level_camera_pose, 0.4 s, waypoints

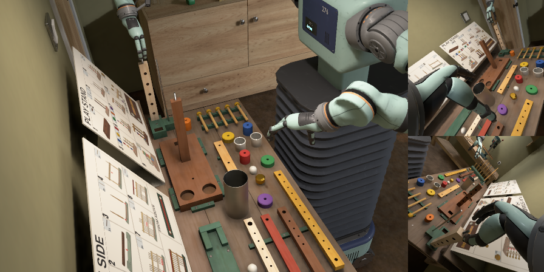R -257 578 1132, 0 100 -1, 30 -1 -95, 38, tips 13 14 104, 18 64 105, 4 65 105. L 158 620 709, -11 95 29, 97 16 -17, 81, tips 13 10 103, 18 -89 104, 3 -90 105. Base. Camera 882, -6 64 77, 100 9 0
R436644533500600499530499405038t500500500i500500500m500500500 L540655427489595529597516483081t500500500i500500500m500500500 B500500500

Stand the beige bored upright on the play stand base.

R435649534499600497531497405038
